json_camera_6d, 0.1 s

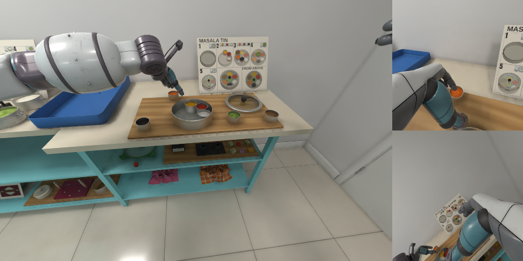R 330 -145 215, -79 -10 60, 54 -59 61, 119, tips 21 -14 152, 30 130 154, 6 130 155. L -98 -201 668, 42 45 79, 59 52 -61, 45, tips 22 -13 153, 21 -103 155, 9 -54 93. Camera 1244, 0 -76 -65
{"right": {"position": [0.330, -0.145, 0.215], "rotation": [-0.293, -0.805, -0.516, 0.539, -0.585, 0.606], "gripper": 0.119, "thumb": [0.021, -0.014, 0.152], "index": [0.030, 0.130, 0.154], "middle": [0.006, 0.130, 0.155]}, "left": {"position": [-0.098, -0.201, 0.668], "rotation": [0.686, -0.726, 0.043, 0.593, 0.524, -0.612], "gripper": 0.045, "thumb": [0.022, -0.013, 0.153], "index": [0.021, -0.103, 0.155], "middle": [0.009, -0.054, 0.093]}}

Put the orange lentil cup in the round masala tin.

{"right": {"position": [0.329, -0.145, 0.215], "rotation": [-0.294, -0.805, -0.516, 0.539, -0.585, 0.606], "gripper": 0.119, "thumb": [0.021, -0.014, 0.152], "index": [0.030, 0.130, 0.154], "middle": [0.006, 0.130, 0.155]}, "left": {"position": [-0.136, -0.218, 0.688], "rotation": [0.717, -0.697, 0.034, 0.557, 0.542, -0.629], "gripper": 0.045, "thumb": [0.022, -0.012, 0.153], "index": [0.021, -0.103, 0.155], "middle": [0.009, -0.054, 0.093]}}
